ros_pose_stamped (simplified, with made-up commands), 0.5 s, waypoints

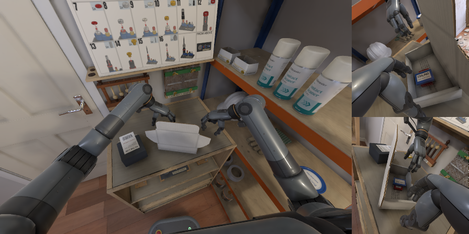R 482 -224 156, -12 14 -98, 65 76 3, 44, tips 17 16 123, 26 77 124, 6 77 124, -13 40 67. L 586 5 119, -12 1 -99, 4 100 1, 92, tips 16 8 123, 28 -100 125, 6 -101 125, -13 -40 65. Base. Head -7 47. Camera 129 -10 654, 68 -8 -73, -12 -99 0
right_pose: {position: {x: 0.4820, y: -0.2240, z: 0.1564}, orientation: {x: -0.347, y: -0.933, z: -0.046, w: 0.080}}
right_gripper: {position: 0.0443}
right_thumb: {thumb_x: 0.0166, thumb_y: 0.0161, thumb_z: 0.1233}
right_index: {index_x: 0.0263, index_y: 0.0768, index_z: 0.1244}
right_middle: {middle_x: 0.0056, middle_y: 0.0771, middle_z: 0.1245}
right_ring: {ring_x: -0.0131, ring_y: 0.0398, ring_z: 0.0668}
left_pose: {position: {x: 0.5855, y: 0.0053, z: 0.1191}, orientation: {x: -0.018, y: -0.998, z: -0.006, w: 0.061}}
left_gripper: {position: 0.0920}
left_thumb: {thumb_x: 0.0163, thumb_y: 0.0081, thumb_z: 0.1233}
left_index: {index_x: 0.0284, index_y: -0.0997, index_z: 0.1249}
left_middle: {middle_x: 0.0056, middle_y: -0.1010, middle_z: 0.1249}
left_ring: {ring_x: -0.0132, ring_y: -0.0403, ring_z: 0.0649}
base: {forward: 0.0000, left: 0.0000, turn_left: 0.000}
head: {pan: -0.121, tilt: 0.819}

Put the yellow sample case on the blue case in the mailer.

right_pose: {position: {x: 0.4824, y: -0.2233, z: 0.1564}, orientation: {x: -0.347, y: -0.933, z: -0.046, w: 0.080}}
right_gripper: {position: 0.0444}
right_thumb: {thumb_x: 0.0167, thumb_y: 0.0160, thumb_z: 0.1234}
right_index: {index_x: 0.0258, index_y: 0.0770, index_z: 0.1244}
right_middle: {middle_x: 0.0056, middle_y: 0.0768, middle_z: 0.1241}
right_ring: {ring_x: -0.0131, ring_y: 0.0398, ring_z: 0.0667}
left_pose: {position: {x: 0.6546, y: 0.1225, z: 0.1127}, orientation: {x: 0.277, y: -0.959, z: 0.001, w: 0.053}}
left_gripper: {position: 0.0960}
left_thumb: {thumb_x: 0.0165, thumb_y: 0.0110, thumb_z: 0.1228}
left_index: {index_x: 0.0285, index_y: -0.1049, index_z: 0.1239}
left_middle: {middle_x: 0.0056, middle_y: -0.1049, middle_z: 0.1247}
left_ring: {ring_x: -0.0133, ring_y: -0.0403, ring_z: 0.0658}
base: {forward: -0.0001, left: 0.0000, turn_left: 0.000}
head: {pan: -0.124, tilt: 0.817}
